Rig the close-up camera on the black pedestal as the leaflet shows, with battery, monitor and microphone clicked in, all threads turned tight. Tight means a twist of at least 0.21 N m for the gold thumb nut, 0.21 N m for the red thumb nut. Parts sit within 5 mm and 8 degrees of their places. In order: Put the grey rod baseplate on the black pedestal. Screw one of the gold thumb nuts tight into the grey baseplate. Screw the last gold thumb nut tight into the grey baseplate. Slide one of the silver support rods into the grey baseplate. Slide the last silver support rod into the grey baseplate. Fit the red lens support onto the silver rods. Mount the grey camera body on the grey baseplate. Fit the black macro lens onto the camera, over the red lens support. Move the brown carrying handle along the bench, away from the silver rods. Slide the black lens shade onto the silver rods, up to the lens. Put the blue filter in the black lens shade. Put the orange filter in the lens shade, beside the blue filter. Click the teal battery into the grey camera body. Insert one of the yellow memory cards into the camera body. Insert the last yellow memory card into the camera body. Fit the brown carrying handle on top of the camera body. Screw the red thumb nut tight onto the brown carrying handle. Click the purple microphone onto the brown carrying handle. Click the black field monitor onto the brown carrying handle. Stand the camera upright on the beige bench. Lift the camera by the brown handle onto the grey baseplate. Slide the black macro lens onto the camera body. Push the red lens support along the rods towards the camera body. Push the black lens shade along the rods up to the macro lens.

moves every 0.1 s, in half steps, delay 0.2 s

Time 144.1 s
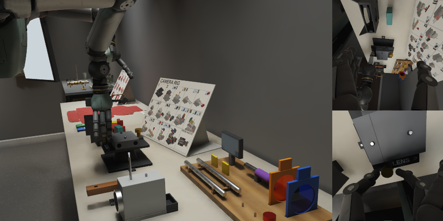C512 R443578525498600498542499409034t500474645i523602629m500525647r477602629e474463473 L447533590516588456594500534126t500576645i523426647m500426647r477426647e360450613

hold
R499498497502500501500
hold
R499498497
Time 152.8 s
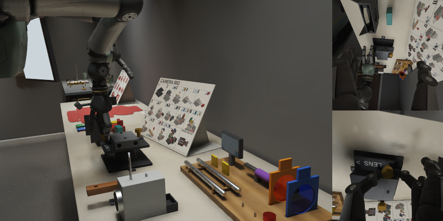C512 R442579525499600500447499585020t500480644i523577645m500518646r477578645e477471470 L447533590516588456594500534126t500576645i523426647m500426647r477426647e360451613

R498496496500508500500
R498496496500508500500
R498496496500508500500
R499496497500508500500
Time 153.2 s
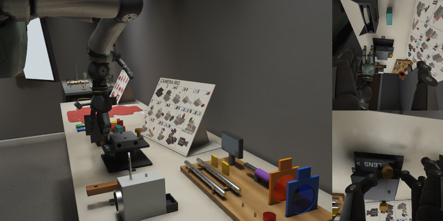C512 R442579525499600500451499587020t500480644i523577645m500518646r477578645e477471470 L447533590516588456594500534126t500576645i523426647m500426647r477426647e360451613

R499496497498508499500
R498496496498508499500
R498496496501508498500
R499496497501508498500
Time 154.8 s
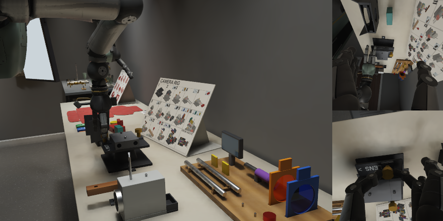C512 R442579525499600500472500596020t500480644i523577645m500518646r477578645e477473469 L447533590516588456594500534126t500576645i523426647m500426647r477426647e360451613

R501498498500510500500
R501498498501510498500
R501496498499508497500
R501498498498508499500
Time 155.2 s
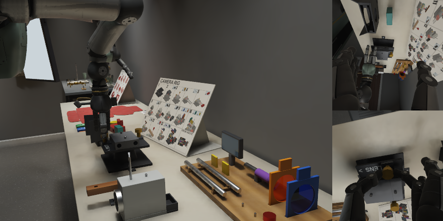C512 R442579525498600500476499597020t500480644i523577645m500518646r477578645e477473469 L447533590516588456594500534126t500576645i523426647m500426647r477426647e360451613

R502498497500510500500
R502496497500510500500
R502498497500508500500
R502498497500508500500
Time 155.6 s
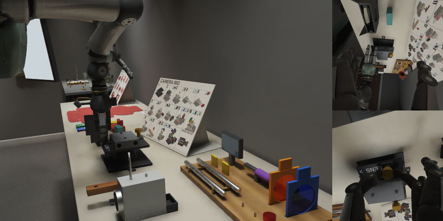C512 R442579525499600500480500598020t500480644i523577645m500518646r477578645e477474469 L447533590516588456594500534126t500576645i523426647m500426647r477426647e360451613

R499498497500498500500
hold
hold
hold
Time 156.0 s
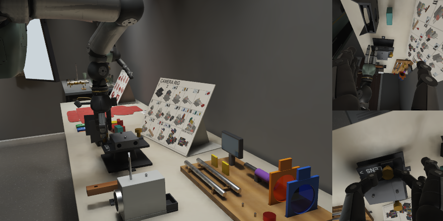C512 R442579525498600500480500598020t500480644i523577645m500518646r477578645e478474469 L447533590516588456594500534126t500576645i523426647m500426647r477426647e360451613

R499498497
Rt500525488m500461478
Rt500505499m500492498
Rt500499500m500500501
hold
R499500497500504500500t500500499m500500499
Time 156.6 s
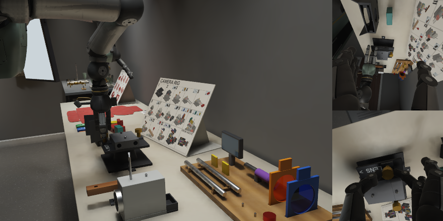C512 R442579525498600500480500598023t500479644i523577645m500520647r477578645e478474469 L447533590516588456594500534126t500576645i523426647m500426647r477426647e360451613

R499500497500502500500t500500499
R498496496t500496500i500502499m500503499r500502499
R498490496t500493501i500511494m500506500r500511494
R498480496t500493501i500517491m500507500r500514492
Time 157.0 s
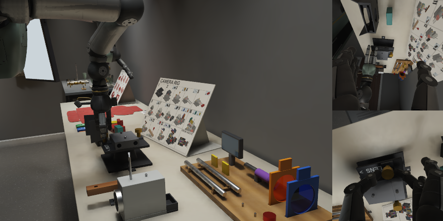C512 R442579525498600500481500598027t500477644i523578645m500522646r477578645e478474469 L447533590516588456594500534126t500576645i523426647m500426647r477426647e360451613

R498470496t500496501m500504500r500517490
R498466499i500514491r500514491
R500472500i500510492r500511492
R499484497
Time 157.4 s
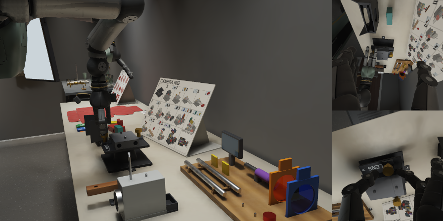C512 R442572525498600500481500598038t500471645i523597634m500527646r477597634e478471468 L447533590516588456594500534126t500576645i523426647m500426647r477426647e360451613

Ri500503497r500504497
hold
Ri500502498
hold
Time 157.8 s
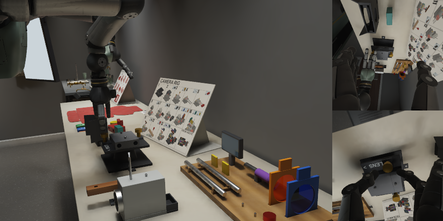C512 R442571525498600500481500598038t500471645i523598633m500527646r477603629e478470468 L447533590516588456594500534126t500576645i523426647m500426647r477426647e360451613

Rt500499501m500501501
Rt500490503i500498501m500510503r500495504
Rt500473504i500489507m500526504r500486510
Rt500461501i500486509m500539501r500482512
Rt500464498i500483508m500537497r500480510
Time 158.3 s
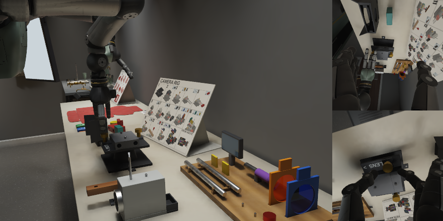C512 R442571525498600500481500598057t500463648i523592638m500537649r477595636e478470468 L447533590516588456594500534126t500576645i523426647m500426647r477426647e360451613

Rr500488505
Rt500485496
Ri500499500r500498500
hold
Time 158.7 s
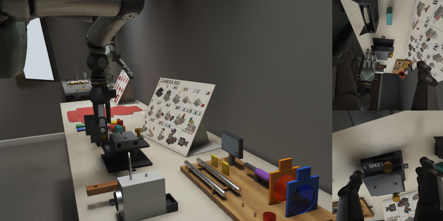C512 R442571525498600500481500598126t500429646i523574647m500573647r477575647e478470468 L447533590516588456594500534126t500576645i523426647m500426647r477426647e360451613

R501496494500498500500t500501499i500497500m500497500r500497500
R511494486501490498500t500506500i500493500m500494500r500494500
R527492474501478498500t500509500i500490500m500491500r500491500
R551488458502462497500t500510500i500490500m500490500r500490500
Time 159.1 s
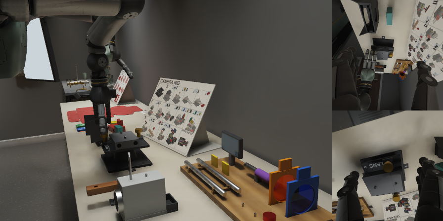C512 R443571524499600500478500598125t500428645i523571647m500570647r477571647e479469467 L447533590516588456594500534126t500576645i523426647m500426647r477426647e360451613

R575484438500448496500t500509500i500490500m500489500r500489500e534458436
R594484421500434496500t500508500i500490500m500489500r500489500e534448420
R607486412499428495500t500506500i500489500m500489500r500489500e536452402
R612494411500430493500t500506500i500489500m500489500r500489500e529466401
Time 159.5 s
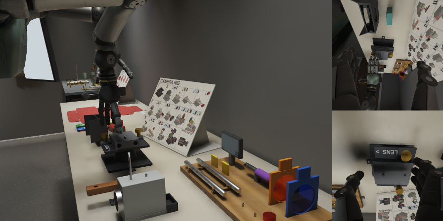C512 R459568512501600501443500582101t500439646i523558647m500557647r477558647e486460453 L447533590516588455594500534126t500576645i523426647m500426647r477426647e360451613

R618502410500432493500t500506499i500489500m500489500r500489500e524472398
R615512413499438495500t500507499i500489500m500489500r500489500e516482412
R617520411499442495500t500508499i500489500m500489500r500489500
R616522409497440493500t500509500i500495500m500495500r500495500e511518408
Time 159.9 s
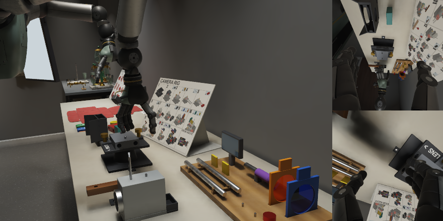C512 R484569493505600503411503545081t500445645i523545647m500544647r477545647e491454431 L447533590516588456594500534126t500576645i523426647m500426647r477426647e360451613

R609526409497440493500t500510500i500495500m500495500r500495500e510550403
R608532406495440492500t500510500i500496500r500496500e504556404
R600534408495442492500t500510500e498554422
R586534416495446492500t500507499i500494499m500494499r500494499e495542446
